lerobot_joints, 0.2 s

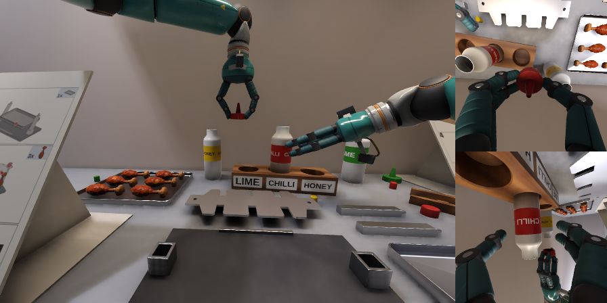R joints 88 24 -49 54 -64 55 30, 614 142 128, 2 90 -44, -100 3 2, 82, tips 0 -50 145, 12 49 147, -12 49 147. L joints 123 70 -96 75 -67 91 153, 563 305 215, 0 -1 -100, -55 83 0, 33, tips 0 25 145, 12 -26 146, -12 -25 146. Torso joints 445. Base. Head 37 11. Camera 179 56 191, 79 59 -19, 60 -80 0
{"right_j1.pos": 87.5, "right_j2.pos": 23.6, "right_j3.pos": -49.2, "right_j4.pos": 53.9, "right_j5.pos": -64.0, "right_j6.pos": 55.2, "right_j7.pos": 29.5, "right_grip.pos": 65, "right_thumb_x.pos": 0.0, "right_thumb_y.pos": -50.2, "right_thumb_z.pos": 145.4, "right_index_x.pos": 11.5, "right_index_y.pos": 48.8, "right_index_z.pos": 146.9, "right_middle_x.pos": -11.5, "right_middle_y.pos": 48.8, "right_middle_z.pos": 146.9, "left_j1.pos": 123.1, "left_j2.pos": 69.9, "left_j3.pos": -96.3, "left_j4.pos": 75.3, "left_j5.pos": -67.2, "left_j6.pos": 91.2, "left_j7.pos": 152.6, "left_grip.pos": 26, "left_thumb_x.pos": 0.0, "left_thumb_y.pos": 24.8, "left_thumb_z.pos": 145.1, "left_index_x.pos": 11.5, "left_index_y.pos": -25.9, "left_index_z.pos": 146.4, "left_middle_x.pos": -11.5, "left_middle_y.pos": -25.2, "left_middle_z.pos": 146.2, "t1.pos": 444.9, "forward.pos": 0.0, "left.pos": 0.0, "turn_left.pos": 0.0, "pan.pos": 36.7, "tilt.pos": 11.0}

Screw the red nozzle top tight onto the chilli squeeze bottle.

{"right_j1.pos": 87.5, "right_j2.pos": 23.6, "right_j3.pos": -49.2, "right_j4.pos": 54.0, "right_j5.pos": -64.1, "right_j6.pos": 55.1, "right_j7.pos": 29.4, "right_grip.pos": 65, "right_thumb_x.pos": 0.0, "right_thumb_y.pos": -50.3, "right_thumb_z.pos": 145.4, "right_index_x.pos": 11.5, "right_index_y.pos": 48.9, "right_index_z.pos": 146.9, "right_middle_x.pos": -11.5, "right_middle_y.pos": 48.9, "right_middle_z.pos": 146.9, "left_j1.pos": 122.6, "left_j2.pos": 58.4, "left_j3.pos": -95.4, "left_j4.pos": 62.2, "left_j5.pos": -66.7, "left_j6.pos": 92.5, "left_j7.pos": 152.9, "left_grip.pos": 15, "left_thumb_x.pos": 0.0, "left_thumb_y.pos": 0.4, "left_thumb_z.pos": 135.4, "left_index_x.pos": 11.5, "left_index_y.pos": -6.9, "left_index_z.pos": 140.0, "left_middle_x.pos": -11.5, "left_middle_y.pos": -6.2, "left_middle_z.pos": 139.9, "t1.pos": 444.7, "forward.pos": -0.1, "left.pos": 0.1, "turn_left.pos": 0.0, "pan.pos": 36.7, "tilt.pos": 11.0}
